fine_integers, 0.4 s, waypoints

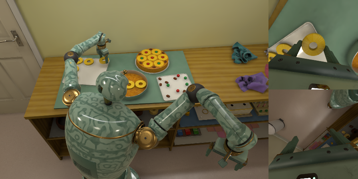R 179 -570 266, 1 0 -100, 0 100 0, 110. L 648 432 77, 0 1 -100, -35 -94 -1, 76. Base. Camera -276 -423 1078, 57 35 -75, 51 -86 -2
17899,-57034,26596,14,31307,-18,11000,64836,43230,7665,-30838,5565,80,7586,0,0,0

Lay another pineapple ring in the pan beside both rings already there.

17906,-57047,26582,14,31304,-12,11000,63826,28303,8804,-31388,369,62,7466,-5,-9,0
